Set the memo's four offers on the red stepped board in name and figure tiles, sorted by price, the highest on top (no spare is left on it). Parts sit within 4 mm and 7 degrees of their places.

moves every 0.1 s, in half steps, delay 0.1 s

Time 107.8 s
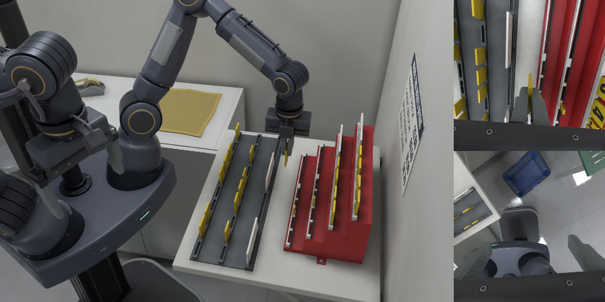C541 R435623374500600500436500423110e362590386 L527695470500600500597500475004e472602518

L520482400
L520490400
L520500402
L522512402
L521534410
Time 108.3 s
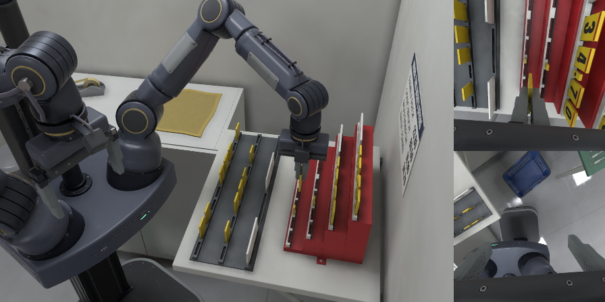C541 R435623374500600500436500423110e362590386 L533692444500600500597501475004e487611506

L520552422
L512560449
L507558475e529538477
L501544492
L498532498
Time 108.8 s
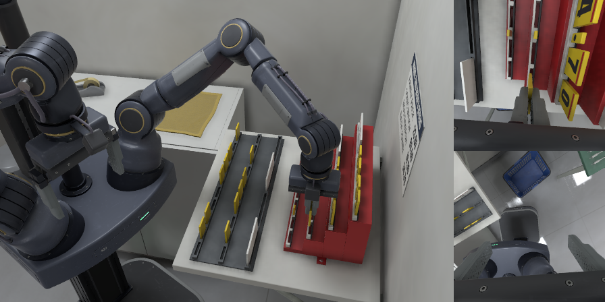C541 R435623374500600500436500423110e362590386 L537706429500600500597500475004e498622493

L498516502
hold
hold
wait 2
L500502502
L502508502500498500500
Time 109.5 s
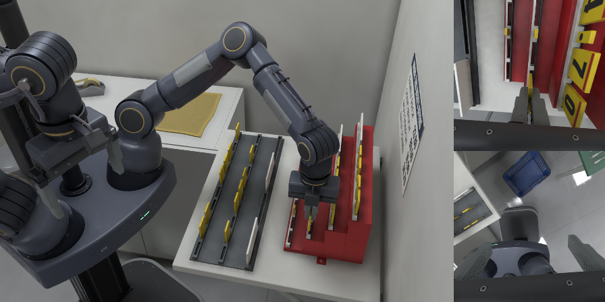C541 R435623374500600500436500423110e362590386 L537709429500600500597500475004e499624492

L500514500
L498516500
L498518500
L498516502
L498510502
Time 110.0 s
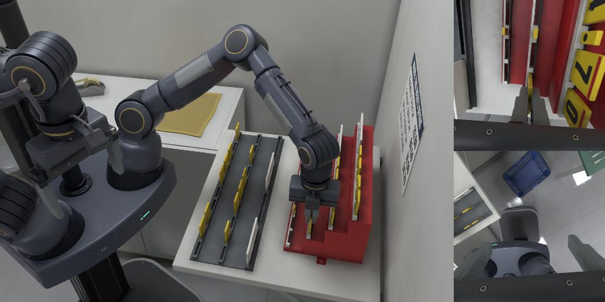C541 R435623374500600500436500423110e362590386 L537713428500600500597500476004e500626492

L498502502
hold
hold
L498498500500500500530
hold
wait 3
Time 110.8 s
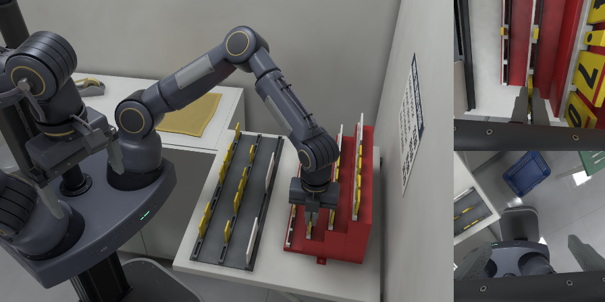C541 R435623374500600500436500423110e362590386 L537715429500600500597500476008e501626491

hold
hold
hold
L498484502
L498458502
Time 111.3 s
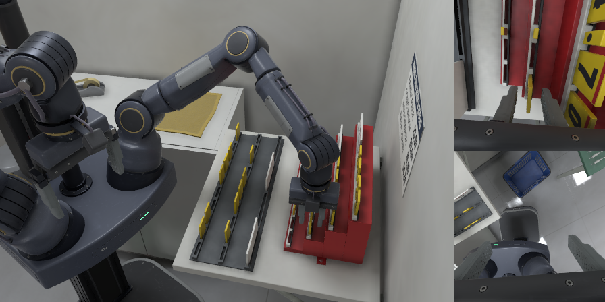C541 R435623374500600500436500423110e362590386 L537715429500600500597500476034e501626491

L487438504
L468432512
L443444519
L422464527
L410484531e457456539
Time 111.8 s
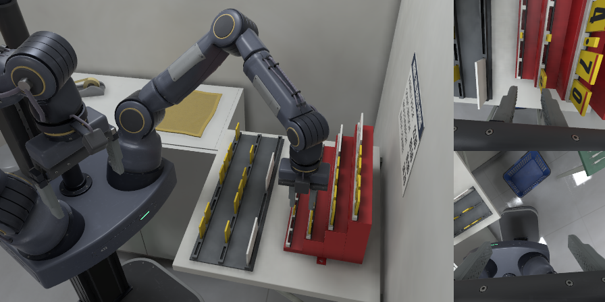C541 R435623374500600500436500423110e362590386 L529700432500600500597500476034e494617496

L405496533e457462537
L405506533
L403512532
L406516531
L406520531
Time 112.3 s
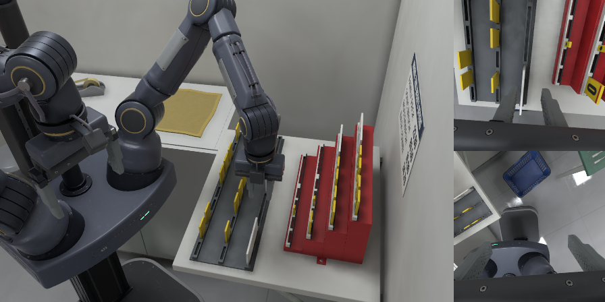C541 R435623374500600500436500423110e362591386 L504701440500600500597500476034e482606505

L410524531
L410528531
L410532531
L412536529
L424540525
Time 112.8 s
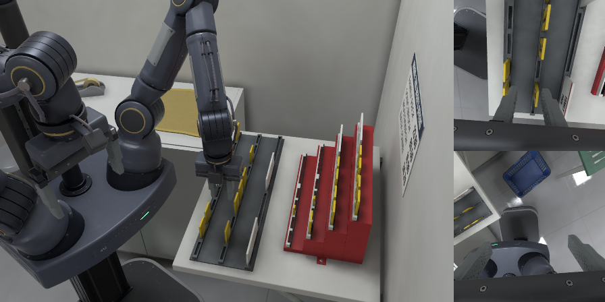C541 R435623374500600500436500423110e362591386 L480709449500600500597500476034e472599507

L445544519e522510487
L470540512e532518484
L485534506
L494522501
hold
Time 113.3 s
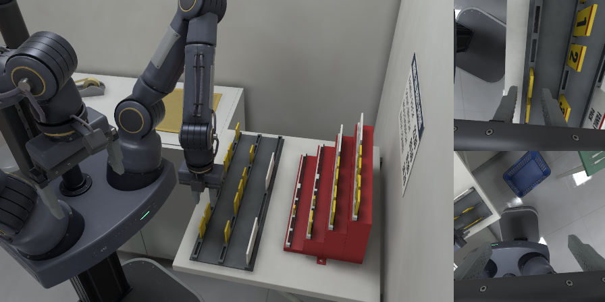C541 R435623374500600500436500423110e362590386 L470719452500600500597500476034e476601504

hold
hold
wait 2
L502500502
hold
hold
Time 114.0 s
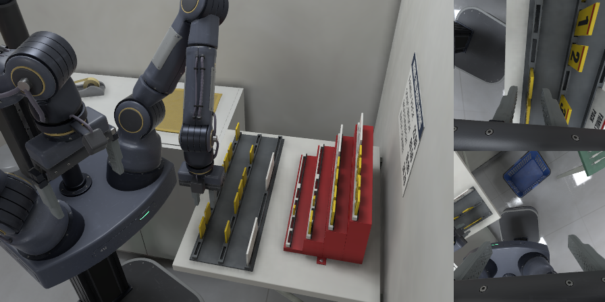C541 R435623374500600500436500423110e362590386 L470720452500600500597500476034e477602503

hold
L500518500
L500536500
L500542500
L498536500
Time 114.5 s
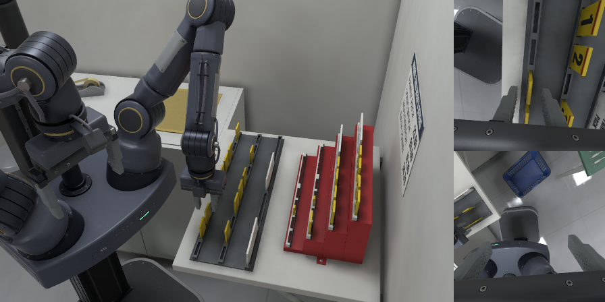C541 R435623374500600500436500423110e362590386 L471725452500600500597500476034e481605500

L498522502
hold
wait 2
L498498500500500500466
hold
hold
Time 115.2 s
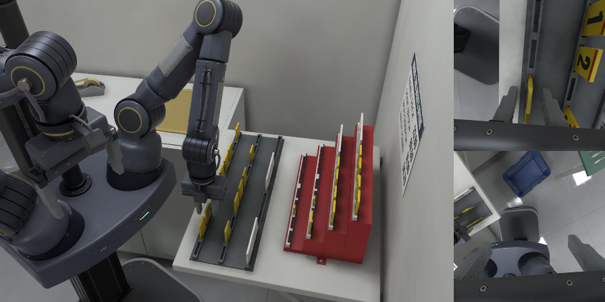C541 R435623374500600500436500423110e362590386 L471729452500600500597500476034e485608497

hold
hold
hold
L498496502
L498478502
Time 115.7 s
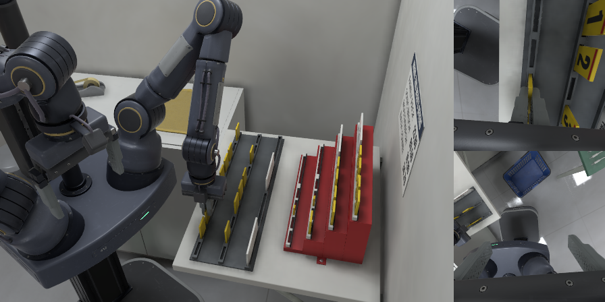C541 R435623374500600500436500423110e362590386 L471729452500600500597500476004e485608497

L502458500
L521442496
L543436493
L568440488
L586448486
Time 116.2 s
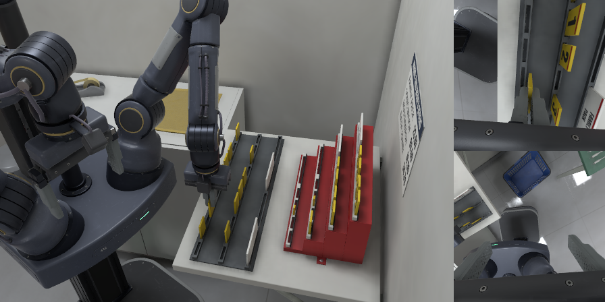C541 R434623374500600500436500423110e362590386 L475718451500600500597500476004e476602504

L599454484
L605460485e523518509
L605468485
L607474483
L607480483
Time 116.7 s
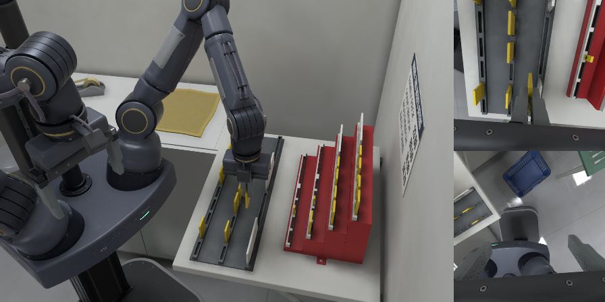C541 R435623374500600500436500423110e362590386 L502706447499600500597501476004e479604508

L607486481
L611494481
L607502483
L591512485
L564522490
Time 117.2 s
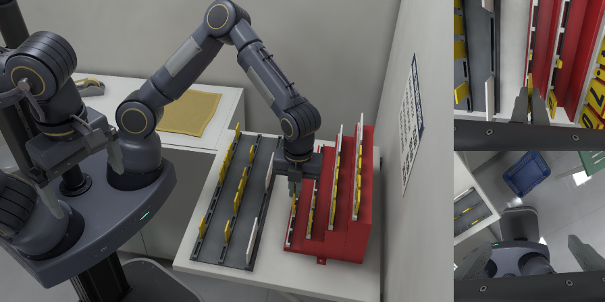C541 R435623374500600500436500423110e362590386 L531704442499600500597501476004e492615502

L533524494e525532491
L508524497
L498514500
hold
hold
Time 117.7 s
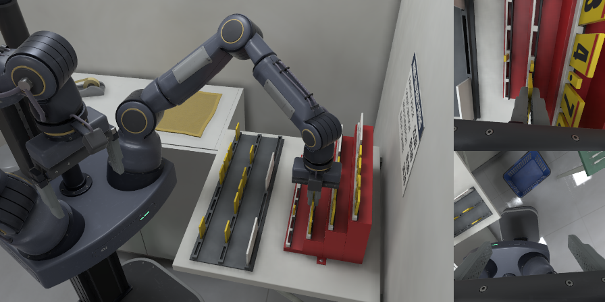C541 R435623374500600500436500423110e362590386 L540710440500600500597500476004e498622499

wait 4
L496498501
hold
hold
L498498500
L500500500500502500500
L500504502
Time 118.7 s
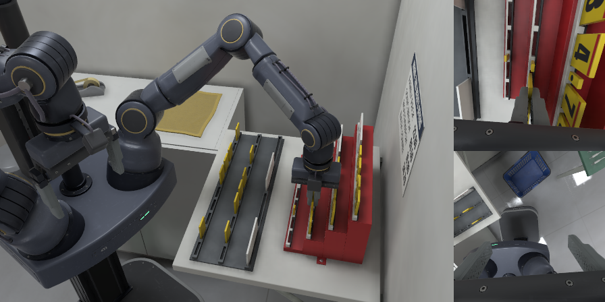C541 R435623374500600500436500423110e362590386 L540710440500600500597500476004e498622500

L500510502
L500514502
L498518502
L498518502
L498514500
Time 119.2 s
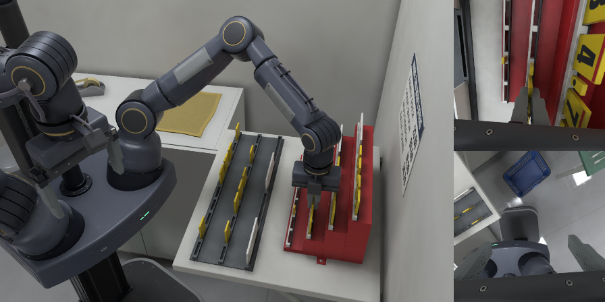C541 R435623374500600500436500423110e362590386 L540713440500600500597500475004e499623499

hold
hold
hold
L498500502500500500530
hold
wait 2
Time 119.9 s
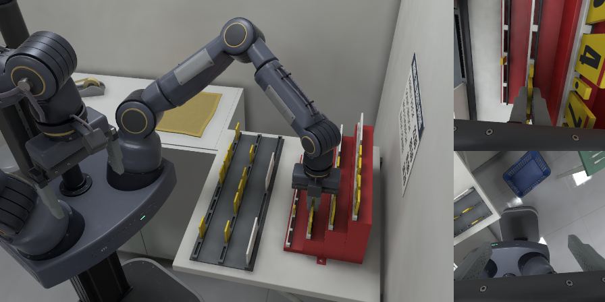C541 R435623374500600500436500423110e362590386 L540715440500600500597500475013e499624499

hold
hold
L498482500
L498458500
L484436498
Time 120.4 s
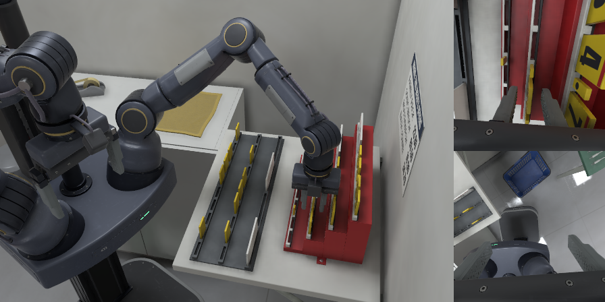C541 R435623374500600500436500423110e362590386 L540714440499600500597501475034e499624499

L458430497
L430442495
L404464492
L394492491
L389510488
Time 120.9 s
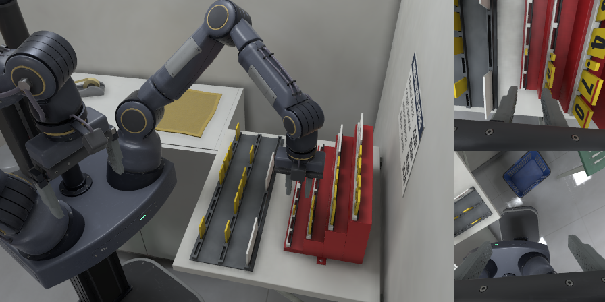C541 R435623374500600500436500423110e362590386 L527700439500600500597500475034e489612502

L393524489e478480501
L395532489e488488497
L398540492
L398548492500500500500
L412550493
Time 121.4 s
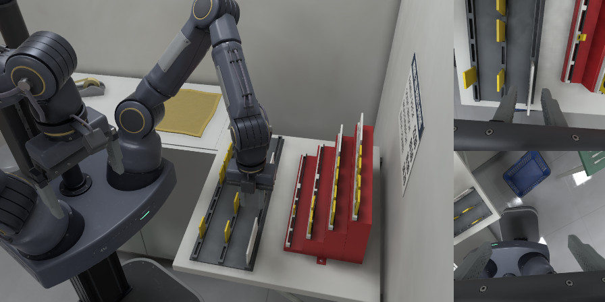C541 R435623374500600500436500423110e362590386 L499707436500600500597500475034e484607501

L432548496
L460540497
L482534500
L494522501
hold
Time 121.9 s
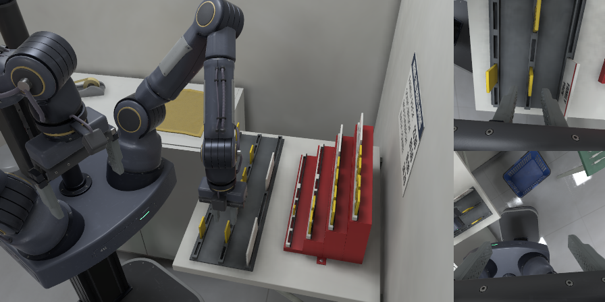C541 R435623374500600500436500423110e362590386 L484719435500600500597500475034e486609494

hold
hold
L500500500
L500504500
L500518500
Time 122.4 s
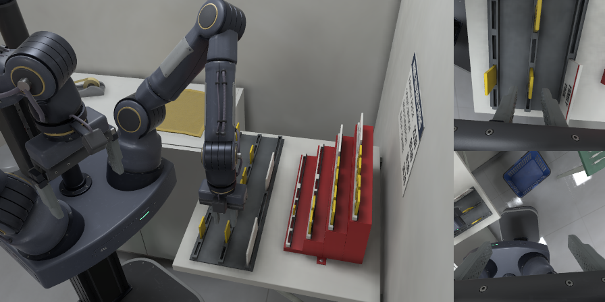C541 R435623374500600500436500423110e362590386 L484720435500600500597500475034e487609494

L500534500
L500542502
L500536502
L498520502
L498506500
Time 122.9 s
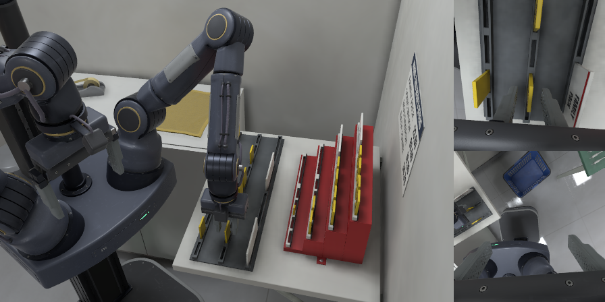C541 R435623374500600500436500423110e362590386 L484729435500600500597500475034e491613489

hold
hold
L500498502500500500466
hold
hold
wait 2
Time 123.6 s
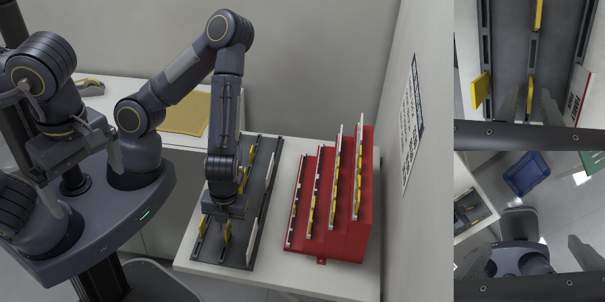C541 R435623374500600500436500423110e362590386 L484729435500600500597500475023e492614489

hold
hold
hold
L498496500
L498478500
L502458502e485484526
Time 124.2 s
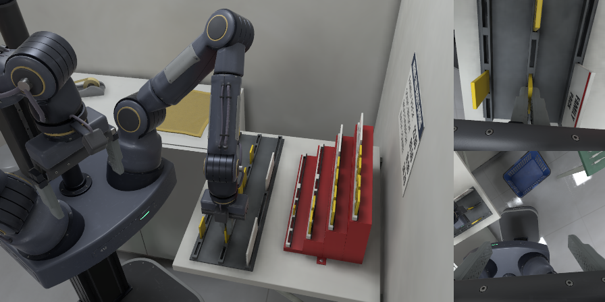C541 R435623374500600500436500423110e362590386 L484729435500600500597500475004e492614489

L515444508
L533440514
L555442525
L575450533
L582460538
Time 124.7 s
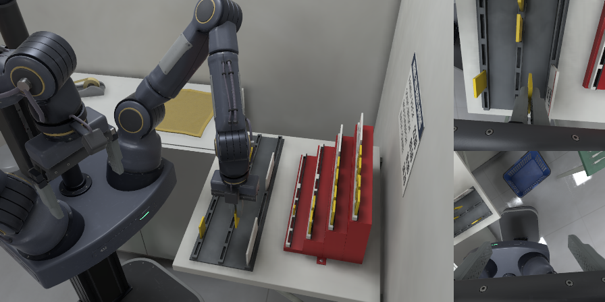C541 R434623374500600500436500423110e362590386 L491715438500600500597500475004e485608499

L585466543
L587472543
L588476541
L592480539e516518520
L592486537e522526517
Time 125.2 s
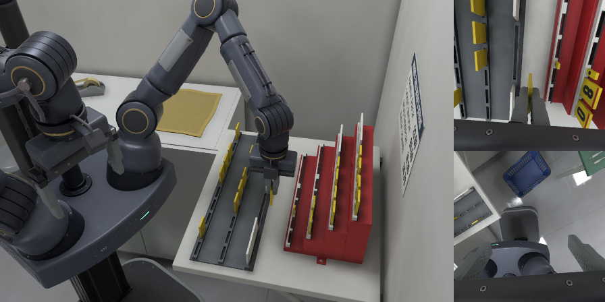C541 R435623374500600500436500423110e362590386 L517706450500600500597500475004e483608508

L595492532
L592496525
L581502514
L562510506
L532518500
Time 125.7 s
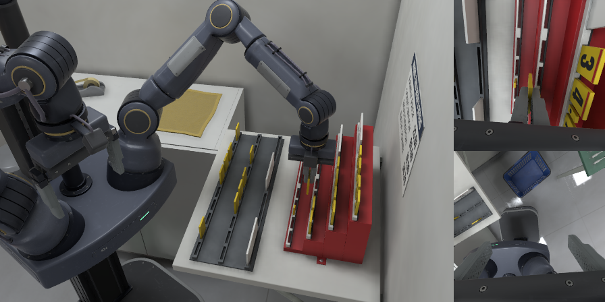C541 R435623374500600500436500423110e362591386 L541706456499600500597501475004e491616509

L508522499
L498514500
hold
hold
L498502502
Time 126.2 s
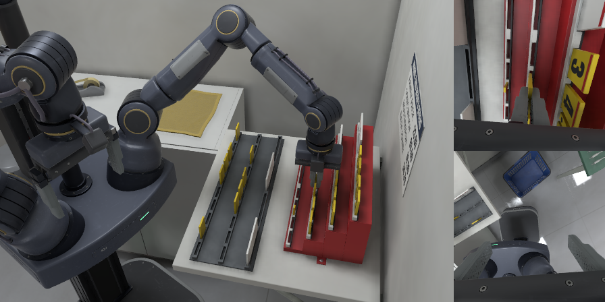C541 R435623374500600500436500423110e362591386 L544709456500600500597500475004e494619508

L500508502
L500514500
L498516500
L498516500
L498516500
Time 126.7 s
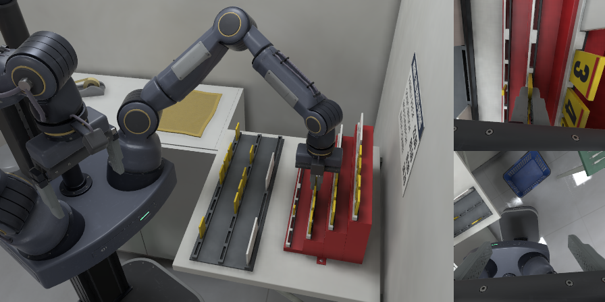C541 R435623374500600500436500423110e362591386 L544713456500600500597500475004e495621508

L498510500
hold
hold
L496498501500500500530
hold
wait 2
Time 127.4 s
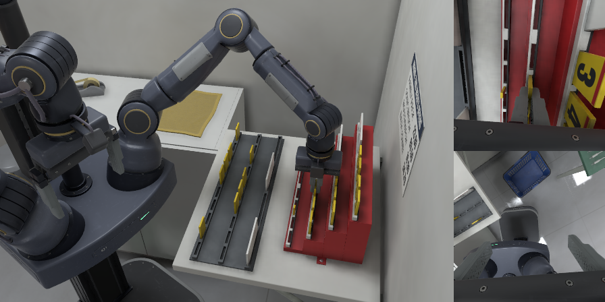C541 R435623374500600500436500423110e362591386 L544715456500600500597500475004e496622508

L498498500
hold
hold
hold
L498494502
L498472502
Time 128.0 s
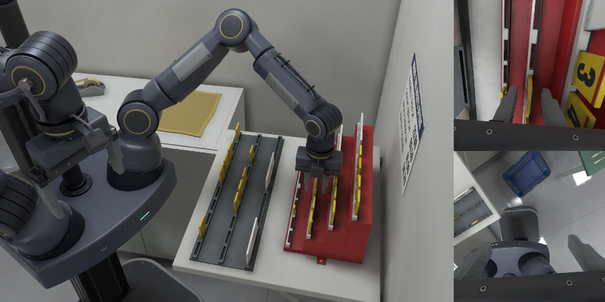C541 R435623374500600500436500423110e362591386 L544715456500600500597500475034e496622507

L494446501
L474430501
L447432504
L421454506e447452524
L400478508e443452525
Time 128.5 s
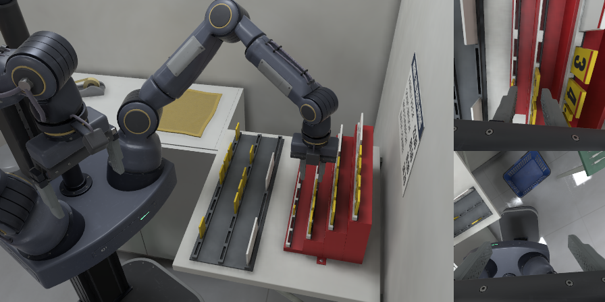C541 R435623374500600500436500423110e362591386 L539702456500600500597500475034e489614509

L392502509
L394518509
L394530509
L398538508
L402544508
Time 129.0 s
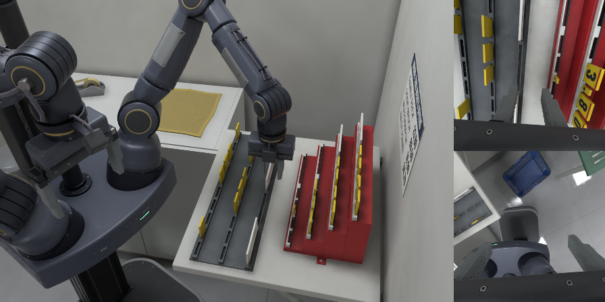C541 R435623374500600500436500423110e362590386 L512703459500600500597500475034e475603513

L408548509
L427548507
L447546504
L473538503
L490530501
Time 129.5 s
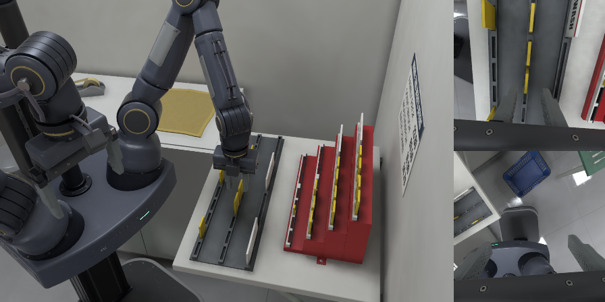C541 R435623374500600500436500423110e362590386 L491716460500600500597500475034e473601512

L498516502
hold
hold
L498498500
L498502500
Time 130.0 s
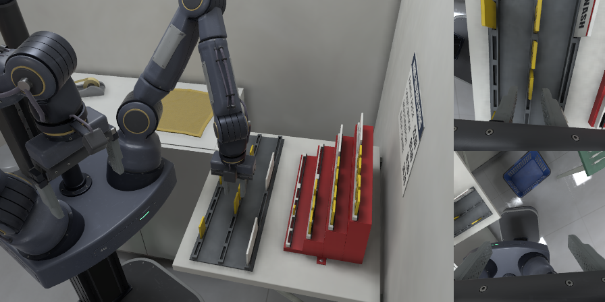C541 R435623374500600500436500423110e362590386 L490720461500600500597500475034e476603511

L500518500
L500536500e535526494
L500542500
L500536500
L498520500
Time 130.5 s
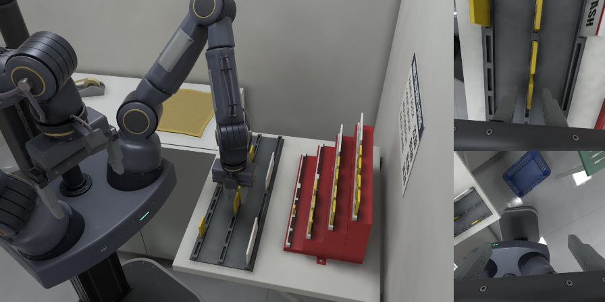C541 R435623374500600500436500423110e362591386 L491728460499600500597501475034e482607510

hold
hold
hold
L498498502500500500466
hold
hold
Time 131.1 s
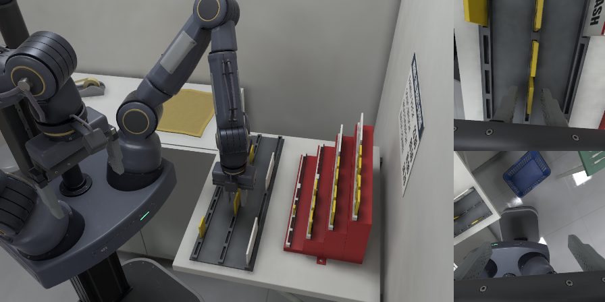C541 R435623374500600500436500423110e362591386 L491729461500600500597500475034e484609508

hold
hold
hold
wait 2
L498496500
L498478500
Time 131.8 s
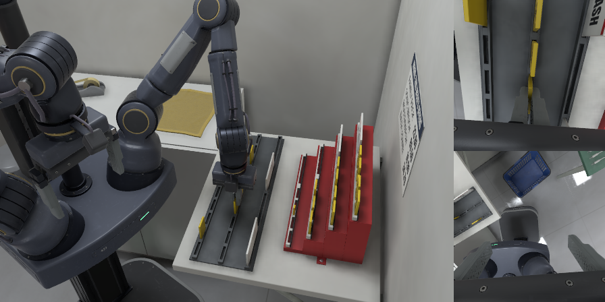C541 R435623374500600500436500423110e362591386 L491729460500600500597500475004e484609508

L502458500
L522444505
L545442508
L571446515
L586454519
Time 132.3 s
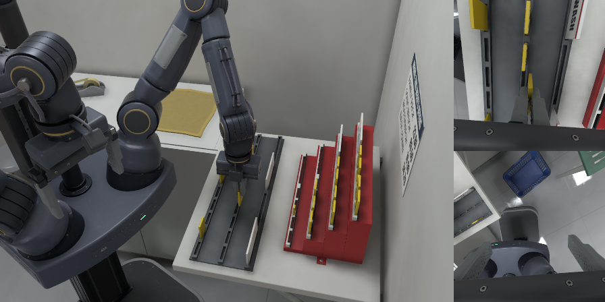C541 R434623374500600500436500423110e362591386 L496719461500600500597500475004e476604512

L596460520
L596464522500500498500
L596470520
L599474518e535530508
L601480514
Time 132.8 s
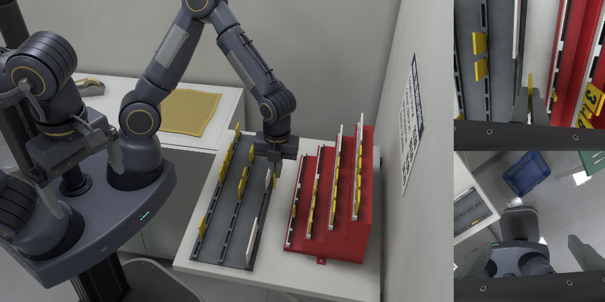C541 R435623374500600500436500423110e362591386 L521708466500600500597500475004e478606515

L603486511
L588496503
L563506496
L533516496
L510520499
